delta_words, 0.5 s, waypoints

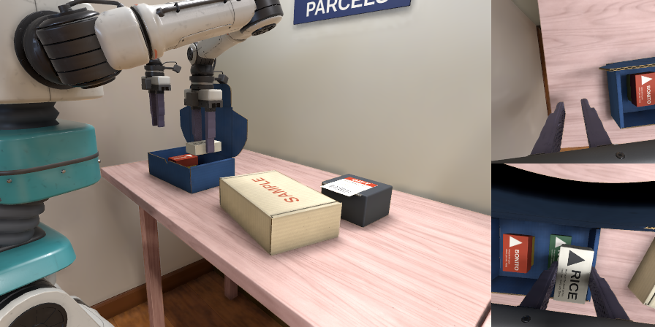R -122 194 878, 0 100 -1, 66 -1 -75, 52. L -320 158 1114, 0 100 0, 69 0 -72, 30. Base. Camera 1110, 0 27 96, 100 -1 0

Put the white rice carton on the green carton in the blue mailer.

R left 21 down 67 away 27 tipaway 1 ccw 2 close 2 L right 0 tipaway 0 B500500500
